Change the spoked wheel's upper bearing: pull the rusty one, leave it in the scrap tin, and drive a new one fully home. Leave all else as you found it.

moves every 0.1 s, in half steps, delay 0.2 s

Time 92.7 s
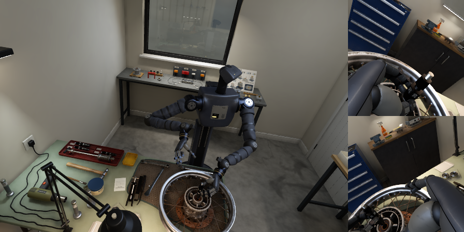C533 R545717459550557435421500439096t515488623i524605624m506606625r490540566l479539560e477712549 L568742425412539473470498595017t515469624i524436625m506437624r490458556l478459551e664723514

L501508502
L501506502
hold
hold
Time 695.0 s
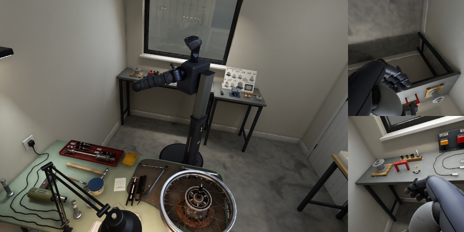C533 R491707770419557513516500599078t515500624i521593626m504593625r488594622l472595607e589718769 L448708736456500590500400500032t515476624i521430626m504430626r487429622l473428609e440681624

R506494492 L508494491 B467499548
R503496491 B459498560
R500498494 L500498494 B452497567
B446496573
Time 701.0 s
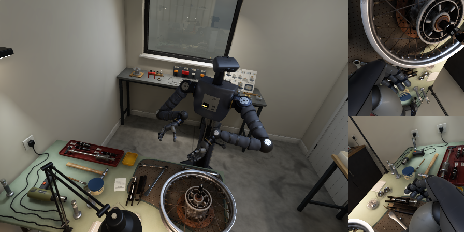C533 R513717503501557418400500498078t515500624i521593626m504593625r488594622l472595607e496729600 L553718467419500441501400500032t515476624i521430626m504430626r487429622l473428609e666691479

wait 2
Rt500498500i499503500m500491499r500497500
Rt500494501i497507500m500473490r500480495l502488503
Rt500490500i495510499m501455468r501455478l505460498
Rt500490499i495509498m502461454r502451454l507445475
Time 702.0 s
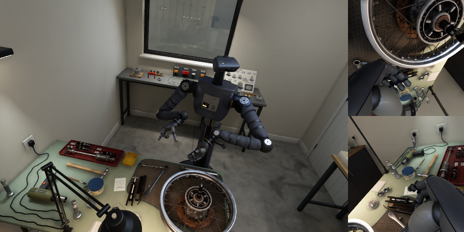C533 R513717503501557418400500498070t515489623i516604624m506544581r489540580l479539585e496729600 L553718467419500441501400500032t515476624i521430626m504430626r487429622l473428609e666691479

Rr501500498l500501497
hold
Rr500500497
R500500500503498501500t501511501i500493501
R494502502506490504500t501516501i500488501
R487506504511480509500t500515498i500489500
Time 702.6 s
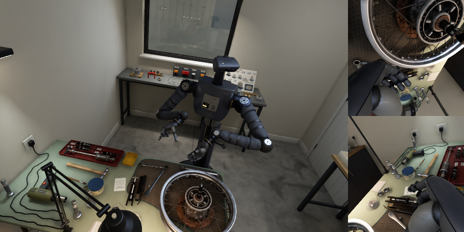C533 R513717503501557418400500498070t515488623i515603624m506544575r490540568l478539560e496729600 L553718467419500441501400500032t515476624i521430626m504430626r487429622l473428609e666691479

R480512509521466514500t500511493
R474516511530452520500t500512485i500493489e425432548
R468520511535442522500t501510485i501488482e418412550
R466522511538436525500t501511489i501489484e425404546
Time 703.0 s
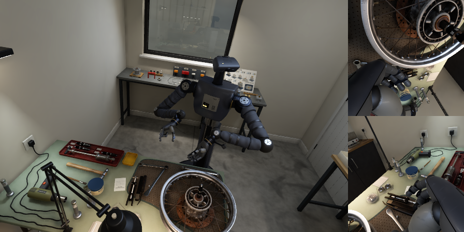C533 R511719505509566425402494483046t515506622i515590625m506544575r490540567l478539560e490724605 L553718467419500441501400500032t515476624i521430626m504430626r487429622l473428609e666691479

R466522511539434527500t501510495i501490491e438406535
R467522509540434527500t500505499i500498498
R469522508540434527500t500509497i501490496m500500498r500500498l501500498
R470524510539434527500t500501500i501495500m500500499r500500499l501500500
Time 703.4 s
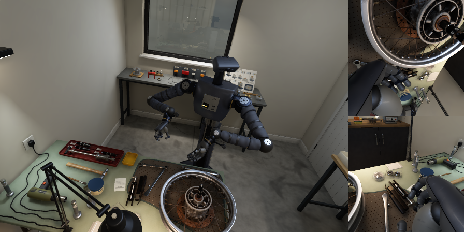C533 R504725508523586455423488438026t517520607i516576608m506544575r490540567l478539560e474704615 L553718467419500441501400500032t515476624i521430626m504430626r487429622l473428609e666691479

R472526509539434527500
R475532508536438526500t500498501i500500502m500500501
R480546504527448523500t501505498i501494498m500500499r500500499l500500499
R485562499516462518500t500499500i499500500m500500501r500500501l500499500
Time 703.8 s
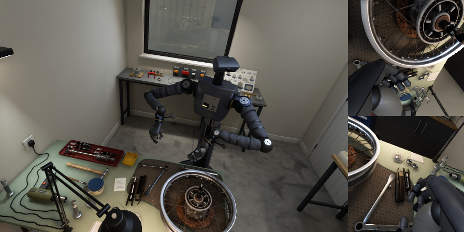C533 R497731512517598494464501407017t517524606i517569607m506544573r490540566l479539559e468693612 L553718467419500441501400500032t515476624i521430626m504430626r487429622l473428609e666691479

R489580493502476512500t500499500i499501500
R493590492492488507500t500498501m500500501r500500501l500500501
R495588491487496504500
R499574490486498503500
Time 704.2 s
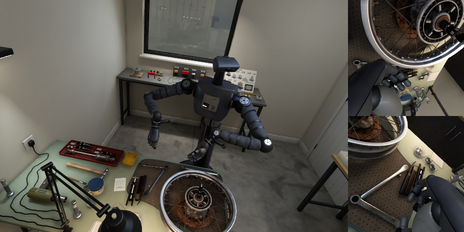C533 R493744512502599510493510401017t517524606i517568607m506543574r490540566l479539559e469695608 L553718467419500441501400500032t515476624i521430626m504430626r487429622l473428609e666691479

R499552492490500501500
R501530496494500500500
R502512499
hold
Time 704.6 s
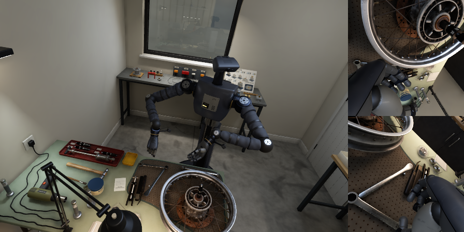C533 R492760509500600502495502400017t517524606i517569607m506543574r490540566l479539560e472701610 L553718467419500441500400500032t515476624i521430626m504430626r487429622l473428609e666691479

hold
R498508501
R497520499500502500500
R497538499
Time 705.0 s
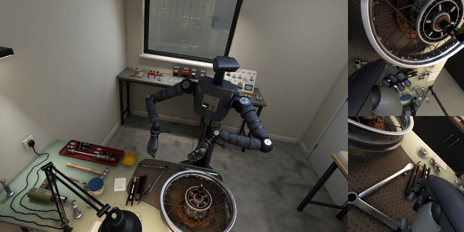C533 R492762509500600500495500400017t517524606i517569607m506543574r490540566l479539560e472702610 L553718467419500441501400500032t515476624i521430626m504430626r487429622l473428609e666691479

R496554499
R494570500
R494578500498502501500e516524492
R494576502
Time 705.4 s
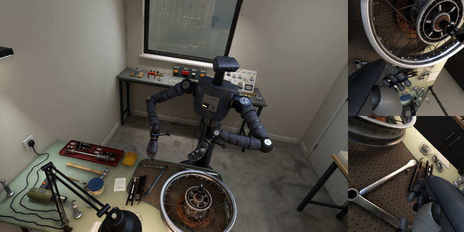C533 R491770509500600501494501400017t517524606i517569607m506543574r490540566l479539560e474705610 L553718467419500441501400500032t515476624i521430626m504430626r487429622l473428609e666691479

R496564499500502500500
R496550501
R498538501
R498524501
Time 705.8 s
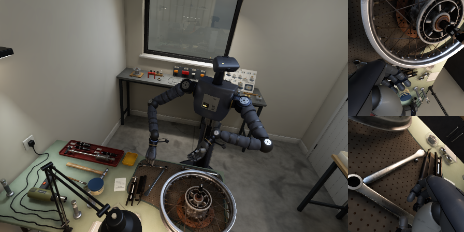C533 R490786509500600500493500400017t517524606i517569607m506543574r490540566l479539560e478711607 L553718467419500441500400500032t515476624i521430626m504430626r487429622l473428609e666691479

R500514500
R500508500
R500506500
hold
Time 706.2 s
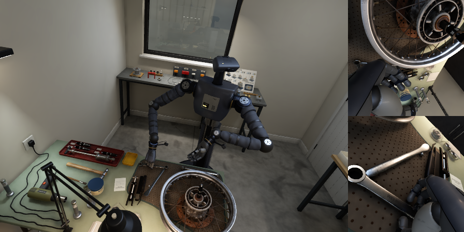C533 R490792509500600500493500400017t517524606i517569607m506543574r490540566l479539560e480713606 L553718467419500441501400500032t515476624i521430626m504430626r487429622l473428609e666691479

Ri500501501
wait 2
Rt500505500i500496501
hold
Ri500496501
Ri500495500
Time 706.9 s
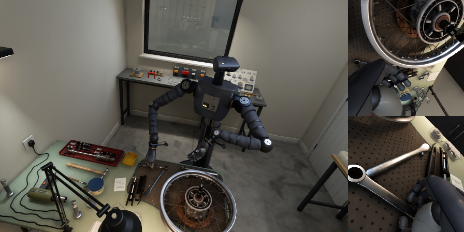C533 R490793509500600500493500400017t517525606i517569607m506543574r490540566l479539560e480713606 L553718467419500441501400500032t515476624i521430626m504430626r487429622l473428609e666691479

Rt500502500
Rt500497500i501495500
Ri501495500
hold
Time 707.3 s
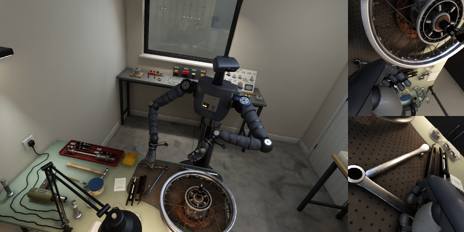C533 R490793509500600500493500400010t517529606i518564607m506543574r490540566l479539560e480713606 L553718467419500441501400500032t515476624i521430626m504430626r487429622l473428609e666691479

Rt500500499i499500500
Rt500503499i500499499m500500499r500501499l500500499
Rt500506498i500496498m500500497r500500497l500500497
Rt501506498i501495498l501500497
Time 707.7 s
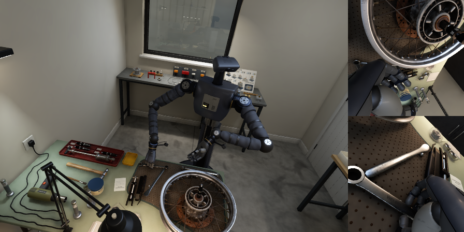C533 R490793509500600500493500400011t517526606i518561607m506543574r490540566l479539560e480713606 L553718467419500441501400500032t515476624i521430626m504430626r487429622l473428609e666691479

Rt501505499m500500497r500500497
Rt501505499i501495499m500500497r500500497l501501498
Ri501494499m500500497r500500497l500500498
Rt500504499m500500497r500500497l500500498
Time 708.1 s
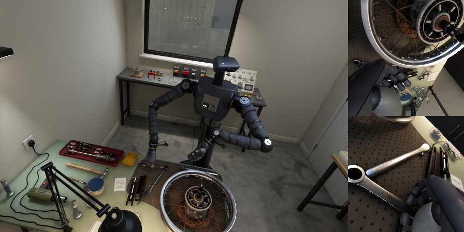C533 R490793509500600500493500400007t518531605i518561606m506543571r490540563l479539557e480713606 L553718467419500441501400500032t515476624i521430626m504430626r487429622l473428609e666691479

Rm500500497r500500497l500500498
Rm500500497l500501498
Rm500500497r500501497l500501498
hold
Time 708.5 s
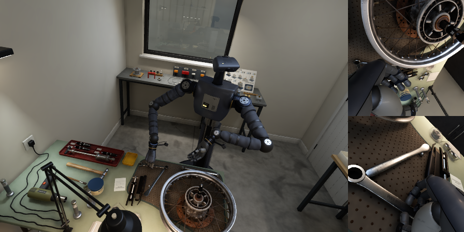C533 R490793509500600500493500400006t518532606i518561607m506544567r491540560l479540554e480713606 L553718467419500441501400500032t515476624i521430626m504430626r487429622l473428609e666691479

Rm500501498l500501498
R501504502t500507497i501490496r499501499
R501502502t500508496i502489495
R501498502t500510496i502488495m500501499r499501499
R501494502t501509496r500502499
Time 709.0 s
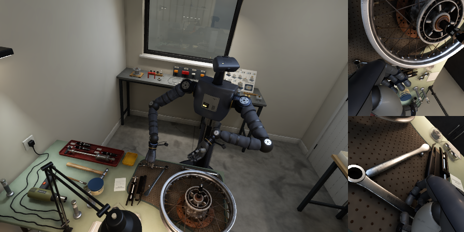C533 R490793509500600500493500400006t518532606i518561607m506544564r491541557l479541552e480713606 L553718467419500441501400500032t515476624i521430626m504430626r487429622l473428609e666691479

R501490502i502488494
R500486500
R499484498t501507497i502492496
R500484500t500505497i501493497m500499501r500500501l500500501
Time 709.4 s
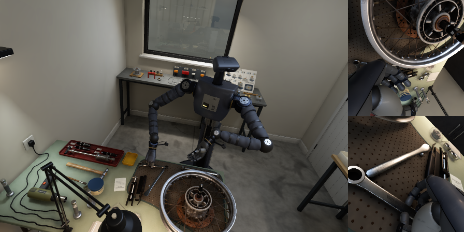C533 R490792509500600501493501400006t518532607i518560608m506545563r490543556l478541551e479713606 L553718467419500441501400500032t515476624i521430626m504430626r487429622l473428609e666691479

R500488500t500504497i501497499m500499502r500499502l500500502
R500492500m500499504r500499503l501499503
R500494500
Rt499503497m500500503r500499503l501499502
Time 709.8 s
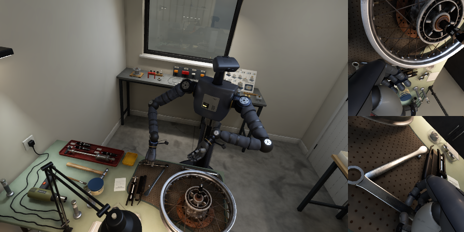C533 R490789509500600500493500400006t518531608i518559607m506545564r490543557l478541552e479712607 L553718467419500441501400500032t515476624i521430626m504430626r487429622l473428609e666691479

Rm500500502
hold
R500498500t500503497m500500501l500500501
R500492500 L499500503
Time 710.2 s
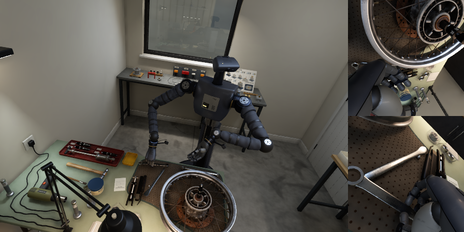C533 R490788509500600500493500400006t518531607i519560608m506544568r490541560l479540555e479712607 L553718467419500441501400500032t515476624i521430626m504430626r487429622l473428609e666691479

R500484500 L497500503
R501470502 L496498506
R501452504 L494498506
R502436506 L494498506
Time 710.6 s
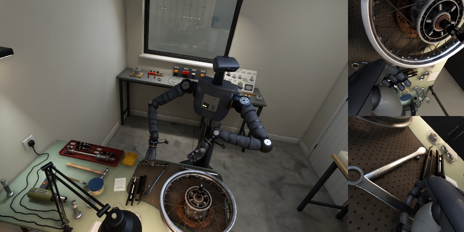C533 R490787509500600500493500400006t518531607i519560608m506544569r490541561l479540555e478711608 L553718468419500441501400500032t515476624i521430626m504430626r487429622l473428609e665691479

R503424508 L494500506
R503420508500502500500 L496500506
R504418505500504500500
R507424502500510500500
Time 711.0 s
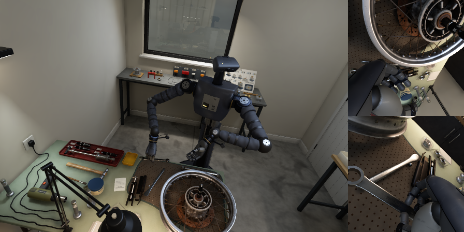C533 R490774510500600500493500400006t518531607i519560608m506544569r490541561l479540556e475706611 L551718469419500441501400500032t515476624i521430626m504430626r487429622l473428609e663692479

R515430499500518500500
R520436496500526500500e496494487
R525444492500532500500
R528448491502536499500
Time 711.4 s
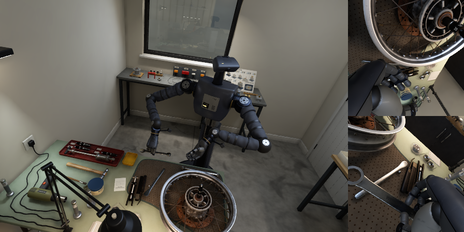C533 R492757511500600500485500401006t518531607i519560608m506544569r490541561l479540556e472701612 L551718469419500441501400500032t515476624i521430626m504430626r487429622l473428609e663692479

R528448491502538499500
R528450491500538500500
R528450491500538500500
R530450490500538500500
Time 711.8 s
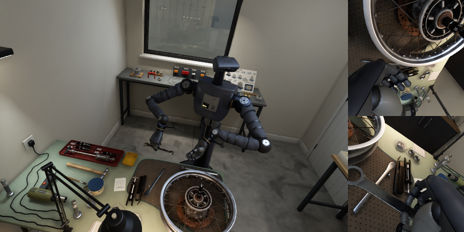C533 R498745509500600500459500409006t518531607i519560608m506544569r490541561l479540556e473704605 L551718469419500441501400500032t515476624i521430626m504430626r487429622l473428609e663692479

R530448490501538502500
R530452488503536501500
R532456481502532499500
R537466471500524500500
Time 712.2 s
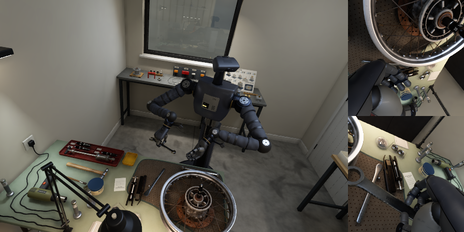C533 R504734507500600499434499425006t518531607i519560608m506544569r490541561l479540556e477707592 L551718469419500441501400500032t515476624i521430626m504430626r487429622l473428609e663692479

R541476459501518502500e536496423
R541486453501510502500e536492429
R537494452500504500500e534496443
R531498460e528498457
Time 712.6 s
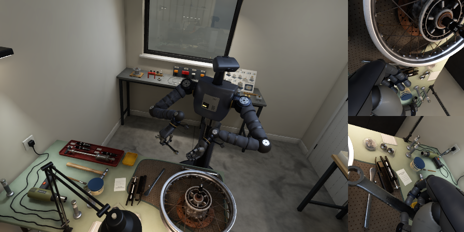C533 R512726501500600500420500440006t518531607i519560608m506544569r490541561l479540556e485708575 L551718469419500441501400500032t515476624i521430626m504430626r487429622l473428609e663692479

R521498474 L501498502499500498500
R511498488
hold
R500500500
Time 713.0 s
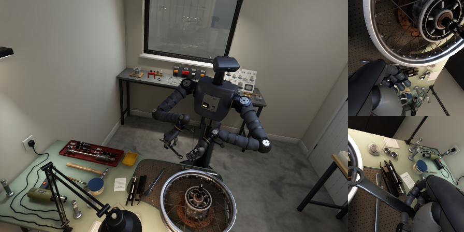C533 R518725492500600500419500441006t518531607i519560608m506544569r490541561l479540556e491707565 L551718469419500441500400500032t515476624i521430626m504430626r487429622l473428609e663692479

R500500500
Rt500504496i500497499 L500500500
L497502503
L490502509
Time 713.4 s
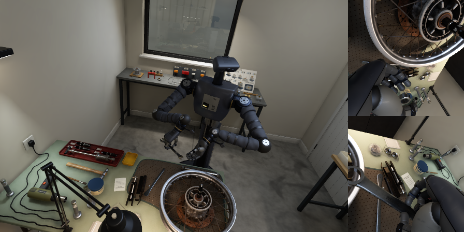C533 R519726491500600500419500441006t518531607i519560608m506544569r490541561l479540556e491707564 L551718469419500441500400500032t515476624i521430626m504430626r487429622l473428609e663692479

L481506519
Ri501494498 L470510529500498500500
L459514537
Rt500505496i501493497m500500499r500500499l500500499 L453516543500498500500
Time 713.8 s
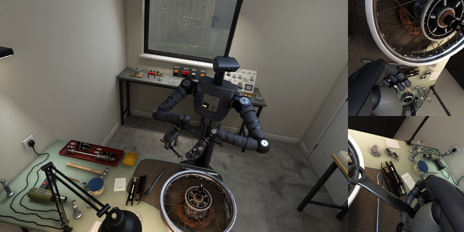C533 R519725491500600500419500441006t518532606i518561608m506544569r490541561l479540556e491707564 L549719471419500441500400500032t515476624i521430626m504430626r487429622l473428609e660693479

L452514541500498500500
Rt500507496i501492497m500500498r500501498l500500498 L455512530500498500500
L462508513
Rt500508495i502491496m500500498r499501498l500501498 L468504498
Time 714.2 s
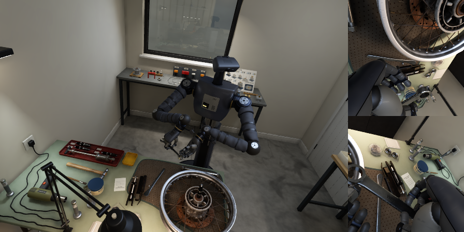C533 R519726491500600500419500441006t518532606i518561608m506544568r490541560l478540555e491707564 L539722480420500440500400500032t515476624i521430626m504430626r487429622l473428609e646699480

L475502489
Rt500509494i502490495m500500498r500500498 L481500487
L485498488
Rt500511493i501489495m500501498r500501498l501501499 L489498493
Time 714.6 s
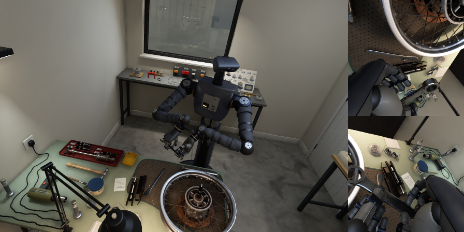C533 R519726491500600500419500441005t518532607i519560608m506544566r490542558l478541553e491707564 L532723480420500440500400500032t515476624i521430626m504430626r487429622l473428609e639701480

L495500497500500500500
hold
L500500500
Lt500495500i500505500m500505500r500505499l500504500
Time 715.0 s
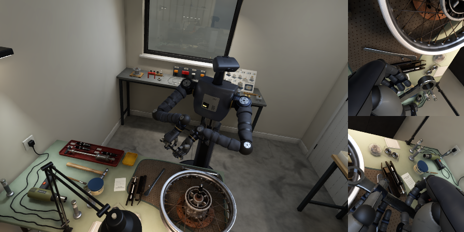C533 R519726491500600500419500441006t517532607i518560608m506545564r490543556l478542552e491707564 L529723478420500440500400500032t515476624i521430626m504430626r487429622l473428609e637700480

Li500506500m500506500r500506499l500505500
Lt500495500i500506500m500506500r500506500l500505500
Lt500496500i500506500m500506500r500505500l500505500
Lt500496500i500506500m500506500r500505500l500505500
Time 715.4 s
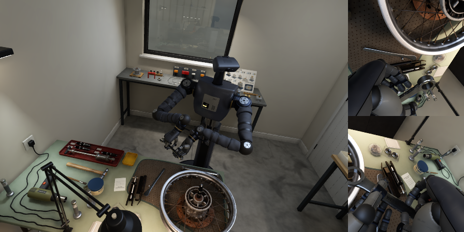C533 R519726491500600500419500441006t517532607i518560608m506545564r490543556l479542552e491707564 L529723478420500440500400500025t515473624i521434626m504433626r487433621l473431609e637700480

Lt500496500i500506500m500506500r500505500l500505500
Lt500496500i500506500m500506499r500505500l500505500
Lt499496500i500506500m500506499r500505500l500505500
Lt499495500i500506500m500506500r500505500l500505500
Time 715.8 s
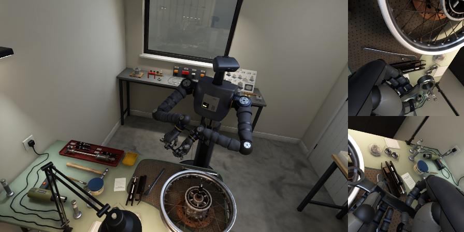C533 R519726491500600500419500441006t517532607i518560608m506545564r490543556l479542552e491707564 L529723478420500440500400500013t516468624i521441626m504440626r487439622l473437609e637700480

Lt500495500i500506499m500505500r500505500l500505500
Lt500497500m500501500r500505500l500505500
Lt502482493i499510496m500505497r500508500l500508500
Lt505464481i498519491m501509494r501505498
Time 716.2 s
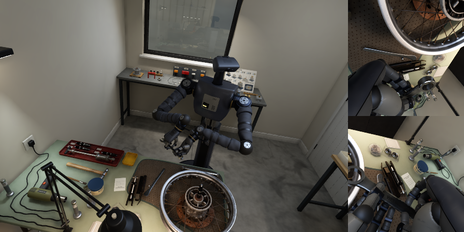C533 R519726491500600500419500441006t517532607i518560608m506545564r490543556l479542552e491707564 L529723478420500440500400500003t515465625i521447626m504446626r487445622l473443609e637700480

Lt508453469i497526485m501513492r502509496l501503499
Lt507455470r503510495l502504498
Lt507455471i498528485m501514493r502509496
Lt507456471l502503499
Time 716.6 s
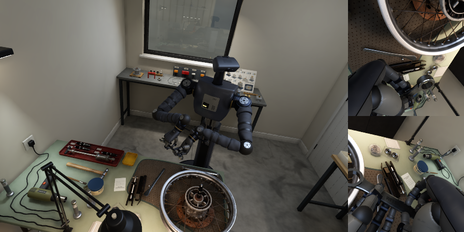C533 R519725491500600499419500441006t517532607i518560608m506545564r490543556l479542552e491707564 L529724478420500440499400501000t515462624i521448626m504447625r487447622l472447610e637700480

Li497528484r501508496
Lm496514492
hold
hold
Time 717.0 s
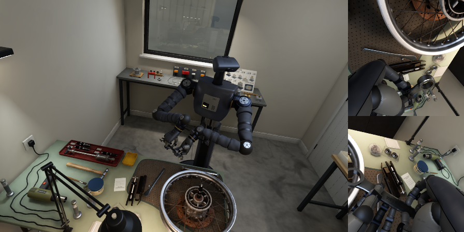C533 R519725491500600500419500441006t517532607i518560608m506545564r490543556l479542552e491707564 L529724478420500440499400501000t516462624i521448626m509448625r487447622l473447609e637700480

hold
L502496499
hold
Li497527485m497515491l503504499
L500498500
